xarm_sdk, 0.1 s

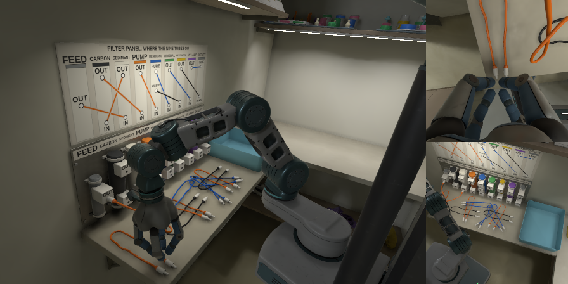R 321 392 934, -16 -6 -99, -59 -79 14, 17, tips 0 -18 158, 18 0 158, 0 18 158, -18 0 158. Base. Camera -102 664 1472, 64 -65 -40, -68 -72 8
arm.set_servo_cartesian([321.0, 392.4, 934.0, 171.7, 5.1, -37.6])
arm.set_gripper_position(91)
arm.move_thumb(0.0, -18.1, 157.8)
arm.move_index(18.0, 0.0, 157.7)
arm.move_middle(0.0, 18.0, 157.7)
arm.move_ring(-18.1, 0.0, 157.6)
base.move(0.0, 0.0, 0.0)

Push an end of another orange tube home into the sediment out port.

arm.set_servo_cartesian([315.2, 392.0, 916.0, 170.5, 9.6, -28.7])
arm.set_gripper_position(90)
arm.move_index(17.3, 0.0, 157.2)
arm.move_middle(0.0, 18.3, 157.9)
arm.move_ring(-18.1, 0.0, 158.1)
base.move(0.2, 0.0, 0.0)
